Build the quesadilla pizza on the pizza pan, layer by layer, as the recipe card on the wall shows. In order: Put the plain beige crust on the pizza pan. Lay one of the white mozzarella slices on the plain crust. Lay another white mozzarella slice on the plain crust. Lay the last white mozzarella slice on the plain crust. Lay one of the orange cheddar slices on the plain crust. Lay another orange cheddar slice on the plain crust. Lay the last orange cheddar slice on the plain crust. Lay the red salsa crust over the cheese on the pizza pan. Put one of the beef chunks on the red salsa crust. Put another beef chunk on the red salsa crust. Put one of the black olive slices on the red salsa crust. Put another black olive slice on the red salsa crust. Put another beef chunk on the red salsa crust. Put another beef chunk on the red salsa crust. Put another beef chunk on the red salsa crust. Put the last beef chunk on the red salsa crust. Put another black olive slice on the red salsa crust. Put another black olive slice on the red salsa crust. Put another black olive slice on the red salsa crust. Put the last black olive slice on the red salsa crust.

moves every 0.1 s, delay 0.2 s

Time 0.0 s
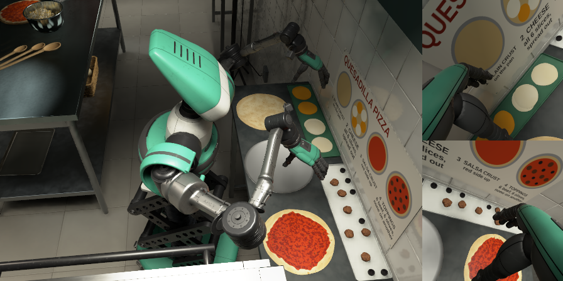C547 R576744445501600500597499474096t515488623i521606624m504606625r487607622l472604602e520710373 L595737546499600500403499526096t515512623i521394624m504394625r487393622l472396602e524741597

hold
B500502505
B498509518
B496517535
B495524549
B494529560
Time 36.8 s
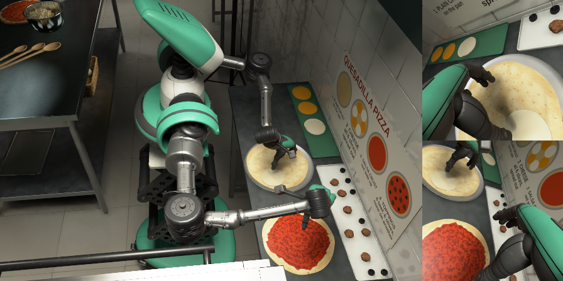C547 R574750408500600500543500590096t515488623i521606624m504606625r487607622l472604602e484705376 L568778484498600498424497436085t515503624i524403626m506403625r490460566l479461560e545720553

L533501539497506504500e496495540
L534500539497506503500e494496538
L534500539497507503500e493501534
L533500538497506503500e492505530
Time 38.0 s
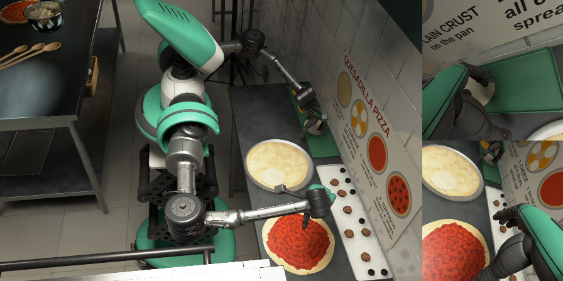C547 R574749408500600500543500590096t515488623i521606624m504606625r487607622l472604602e484706376 L602782522484598492414482453085t515503624i524403626m506403625r490460566l479461560e541717585

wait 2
L499501500
L500504499
L500506499
L500506499
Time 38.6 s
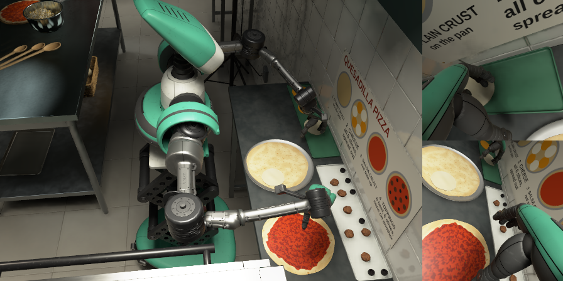C547 R574749408500600500543500590096t515488623i521606624m504606625r487607622l472604602e484706376 L602782521485598492414482453085t515503624i524403626m506403625r490460566l479461560e541717585

L500505500
L500505500
L500505501
L500505501
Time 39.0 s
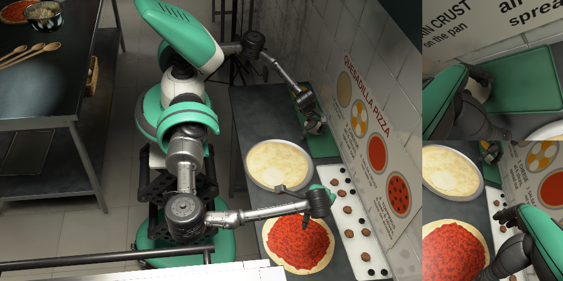C547 R574749408500600500543500590096t515488623i521606624m504606625r487607622l472604602e484706376 L602785521484598492414482453085t515503624i524403626m506403625r490460566l479461560e541719585

L500505500
L500505500
L500499500
hold
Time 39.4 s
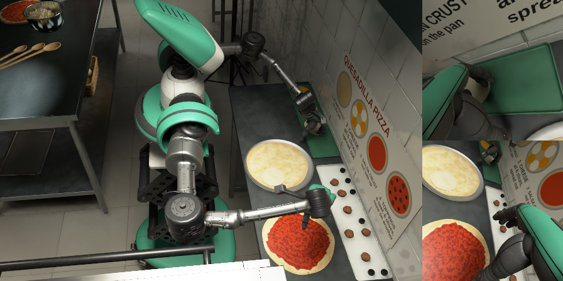C547 R574749408500600500543500590096t515488623i521606624m504606625r487607622l472604602e484706376 L602786521485599492414483453085t515503624i524403626m506404625r490460566l479461560e541720584

Lm500499501
hold
L499500500
hold
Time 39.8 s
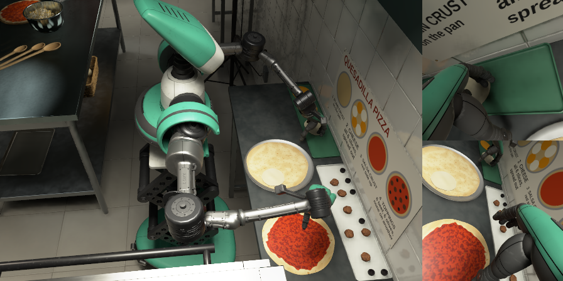C547 R574750408500600500543500590096t515488623i521606624m504606625r487607622l472604602e484706376 L602786521485598492414483453085t515503624i524403626m506403625r490460566l479461560e541720584

L500501497t500501500i500499500m500498500
L501501489
L502501479
L502501469
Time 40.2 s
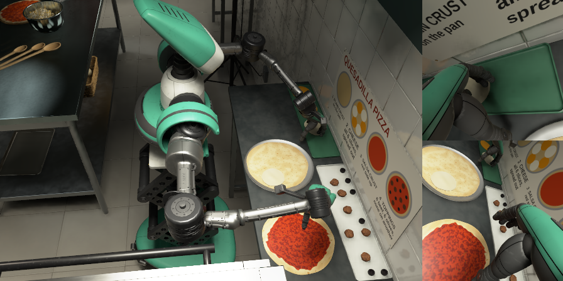C547 R574749408500600500543500590096t515488623i521606624m504606625r487607622l472604602e484706376 L602786520485599492414483452087t515504624i524402625m506402625r490460566l479461560e541720584

L502501464m502500500
L502501461m502501500
L503501463m502502500e505500466
L502501469
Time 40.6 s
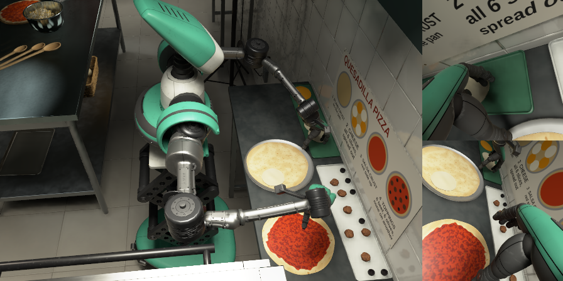C547 R574749408500600500543500590096t515488623i521606624m504606625r487607622l472604602e484706376 L603786508485599492414483452088t515504624i524402625m506400625r490460566l479461560e544721574

L502499479500499499500
L504493495502493497500m501502500
L506489510504487495500
L508490520504485493500m499500500
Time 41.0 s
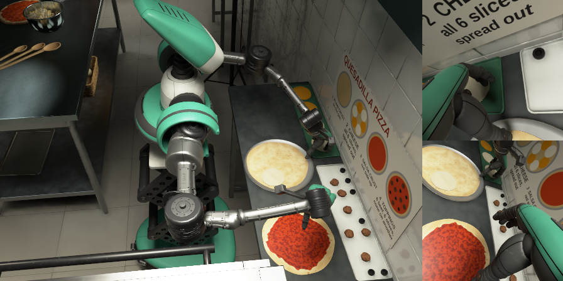C547 R574750407500600500543500590096t515488623i521606624m504606625r487607622l472604602e484705376 L604786497486599493414484451088t515504624i524402625m507402625r490460566l479461560e545721562

L509496523505484493500
L510500524506483493500
L510502523505485494500
L510503521503491496500
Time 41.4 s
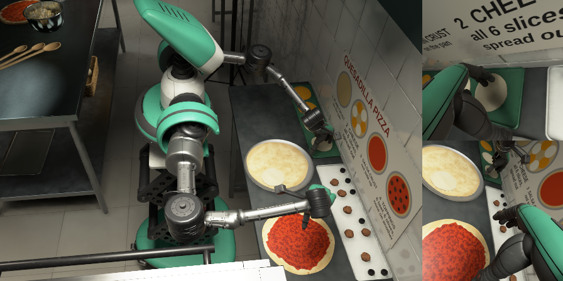C547 R574749408500600500543500590096t515488623i521606624m504606625r487607622l472604602e484705376 L608783505497600497427496432087t515504624i524402625m506402625r490460566l479461560e545720561

L508504517e500498506
L504502510
hold
hold
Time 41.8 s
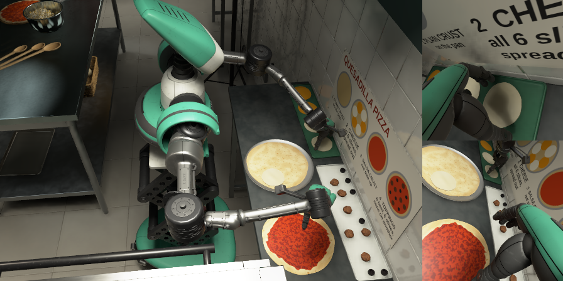C547 R574750408500600500543500590096t515488623i521606624m504606625r487607622l472604602e484706376 L612785514501600501435502424087t515504624i524402625m506402625r490460566l479461560e545720562

hold
L500500500500499500500
L500502501
L501504502500498500500
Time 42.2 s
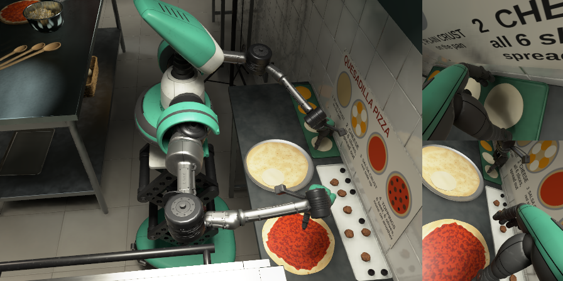C547 R574749407500600500543500590096t515488623i521606624m504606625r487607622l472604602e484706376 L612784514501600501435502424087t515504624i524402625m506402625r490460566l479461560e545720562

L501504503500497500500
L500504503
L500504503500498500500
L501504503500498500500
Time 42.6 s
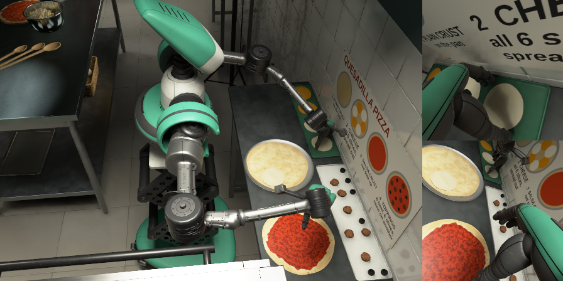C547 R574749408500600500543500590096t515488623i521606624m504606625r487607622l472604602e484706376 L612786515501600501438502422087t515504624i524402625m506402625r490460566l479461560e545720562

L501504501
L500504500
L499505500
L500505500
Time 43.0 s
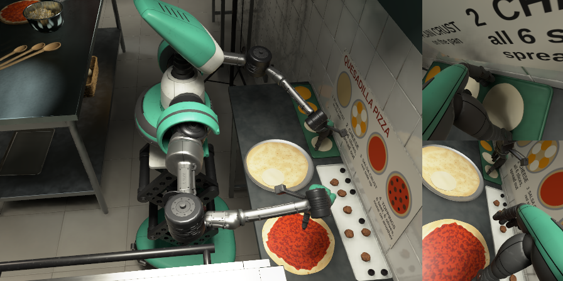C547 R574749408500600500543500590096t515488623i521606624m504606625r487607622l472604602e484706376 L613788515501600501439502421087t515504624i524402625m506402625r490460566l479461560e545722561

L500505500
L499500500
hold
L500500500t501500500
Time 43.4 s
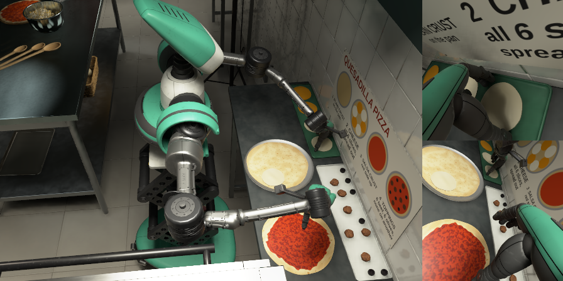C547 R574749408500600500543500590096t515488623i521606624m504606625r487607622l472604602e484706376 L613789515501600501439502421088t514505624i524402625m506402625r490460566l479461560e545722561

hold
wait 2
Lt501495500i500503500m500504500
L499500499t500490500i500509500m500510500
Lt500486500i500511500m500513500
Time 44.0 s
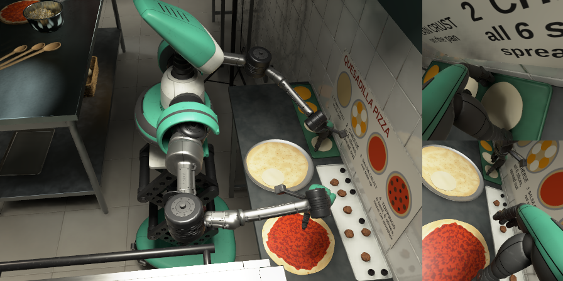C547 R574749408500600500543500590096t515488623i521606624m504606625r487607622l472604602e484706376 L613789515501600501439502421088t515505624i524402626m506402625r490460566l479461560e545722561

L499500499t500486501i500511500m500512501
Lt500486500i500512500m500512500
L500499499t500487500i500512500m500512500
Lt500489500i500510500m500505500
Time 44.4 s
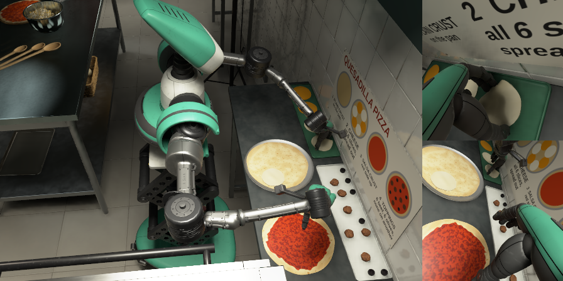C547 R574749407500600500543500590096t515488623i521606624m504606625r487607622l472604602e484706376 L612789515501600501439502421064t515494624i524415626m506416626r490460566l479461560e545722561

L500500500t500496500i500505500m500505500
Lt500498500i500503500
Lt500497500
Lt500499500
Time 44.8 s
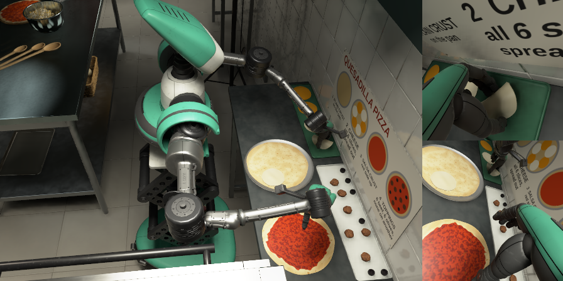C547 R574749408500600500543500590096t515488623i521606624m504606625r487607622l472604602e484706376 L612788515501600501439502421043t515483624i524425626m506425625r490460566l479461560e545722561

Lt501486498i499508499m500507498r500500498l500500498
Lt502474494i498514497m500513496r500500497
Lt498497500i497507500m498508501l500500498
Lt499491501i498506500m498507501
Li499507500m498507501
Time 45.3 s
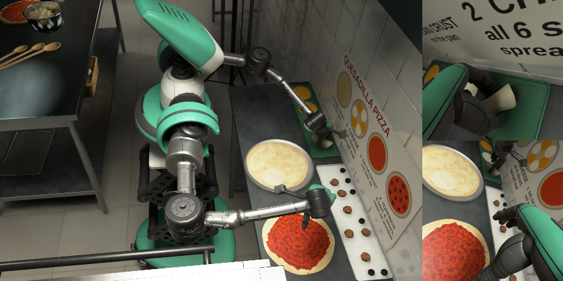C547 R574749408500600500543500590096t515488623i521606624m504606625r487607622l472604602e484706376 L612789515501600501439502421022t516470623i523433625m506433623r490460565l479461558e545722561

Lt501492501i500507500m499507500
Lt501494501i500507500
Lt500498500
Li500501500
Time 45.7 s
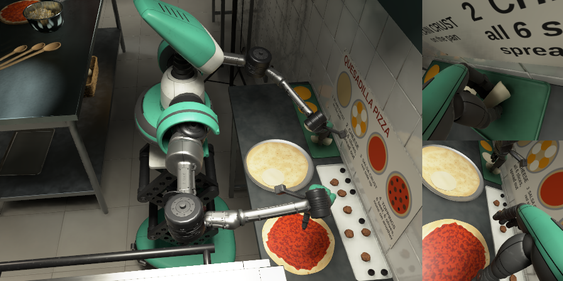C547 R574749408500600500543500590096t515488623i521606624m504606625r487607622l472604602e484706376 L612788515501600501439502421006t515463624i521442625m504443625r490460563l479461557e545722561

hold
Lt500498498
hold
Lt500498499
Lt500500501
hold
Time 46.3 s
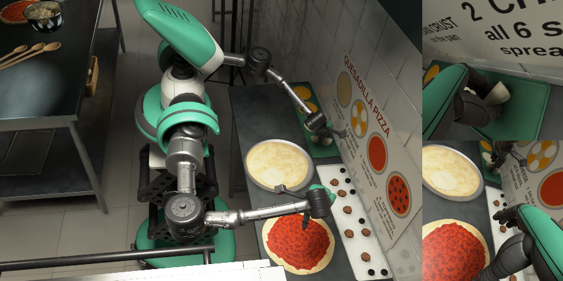C547 R574749408500600500543500590096t515488623i521606624m504606625r487607622l472604602e484706376 L612789515501600501439502421003t515462624i521444625m504444625r490460563l479461557e545722561

hold
Li500501500
L499496499
L497486498
L492476493
L482473485
L473479477
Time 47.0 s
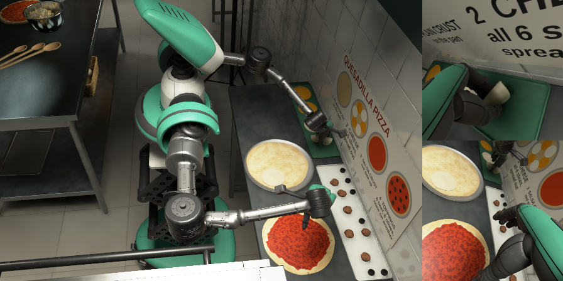C547 R574750408500600500543500590096t515488623i521606624m504606625r487607622l472604602e484706376 L612786514501600501439502421004t515462625i521444625m504444625r490460563l479461557e545721561

L466490470e501496489
L463499467
L462503466
L463506468
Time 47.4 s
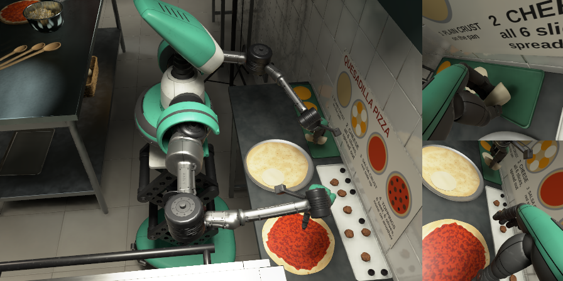C547 R574749408500600500543500590096t515488623i521606624m504606625r487607622l472604602e484706376 L601778505502600501439502421004t515462625i521444625m504444625r490460563l479461557e546718560

L468511472
L475515479
L485517487
L493515494500500501500e498505492
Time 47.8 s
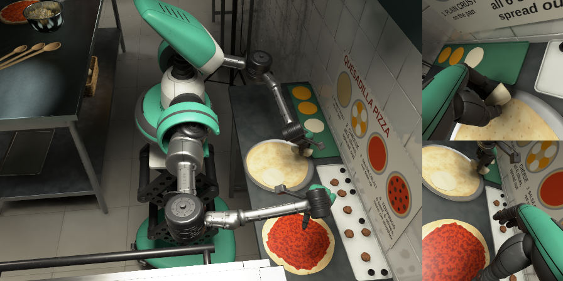C547 R574749408500600500543500590096t515488623i521606624m504606625r487607622l472604602e484706376 L586780492502600501439502421004t515462625i521444625m504444625r490460563l479461557e545722552

L498508498
hold
hold
hold
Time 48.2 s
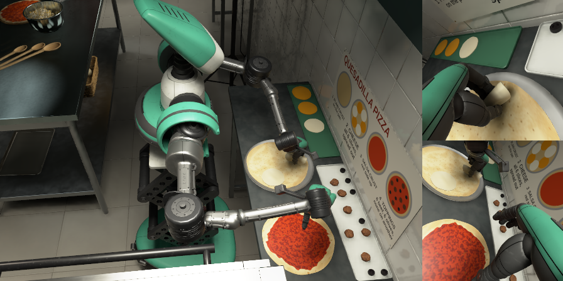C547 R574749408500600500543500590096t515488623i521606624m504606625r487607622l472604602e484705376 L582786488501600501439502421004t515462625i521444625m504444625r490460563l479461557e544724548

hold
Lt500505500i503495500m502496500r500500502l500500502
L500499500t500512499i504488500m502490500
Lt500517499i503484500m502485500r500500502
Lt500517500i500483500m501483500
Lt500517500i499484500m501483500
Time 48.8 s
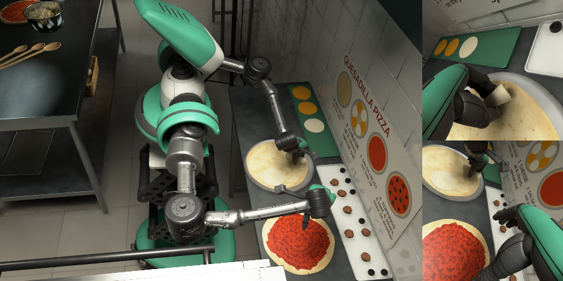C547 R574749408500600500543500590096t515488623i521606624m504606625r487607622l472604602e484706376 L582786488501600501439501421013t515467625i524439625m505440625r490460565l479461559e544724549

Lt500517500i499484500m500483500
Lt500517500i500483500m500483500
Lt500516500i500485500m500484500
hold
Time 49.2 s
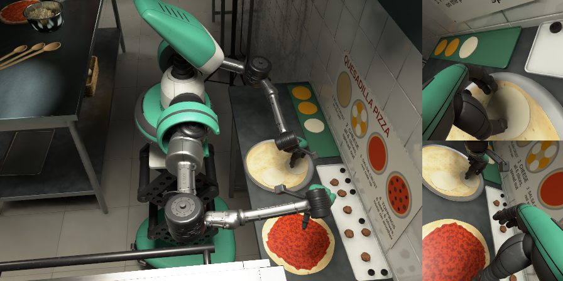C547 R574749408500600500543500590096t515488623i521606624m504606625r487607622l472604602e484706376 L582786488501600501439501421056t515489624i524417626m506418625r490460566l479461559e544724549

hold
hold
hold
hold
hold
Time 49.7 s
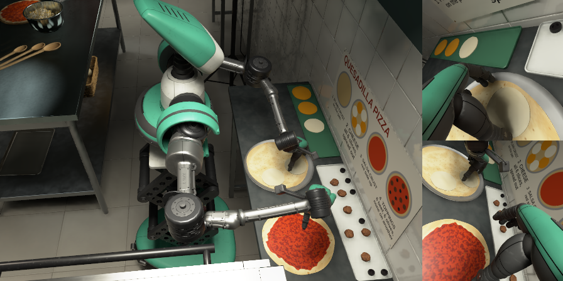C547 R574749408500600500543500590096t515488623i521606624m504606625r487607622l472604602e484706376 L582786488501600501439501421087t515505624i524403626m506402625r490460566l479461559e544724549

L500499500
hold
L500498500
hold
L500495502
L502486507
L508480516
L516483530e505484526
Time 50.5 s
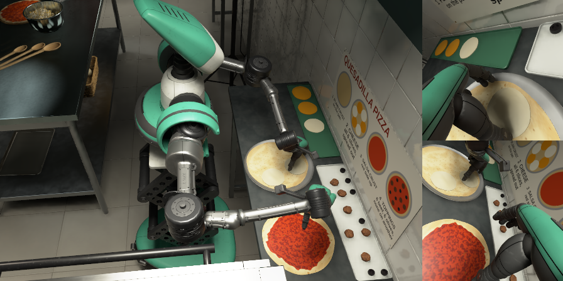C547 R574749408500600500543500590096t515488623i521606624m504606625r487607622l472604602e484706376 L582785488501600501439501421087t515505624i524403626m506402625r490460566l479461559e544724549

L521492541500501500500e504479534
L524498546e501484538
L524500548500502500500e498491538
L524502548e496496537
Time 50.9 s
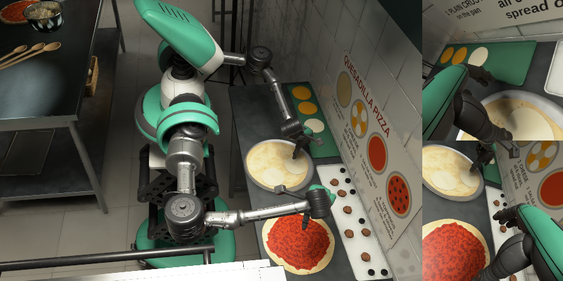C547 R574750407500600500543500590096t515488623i521606624m504606625r487607622l472604602e484706376 L588779500501600501439502421087t515505624i524403626m506402625r490460566l479461559e546717559

L524502548e494496535
L524503547500501500500e493497532
L524502546500502499500e493497528
L522504542e492500525
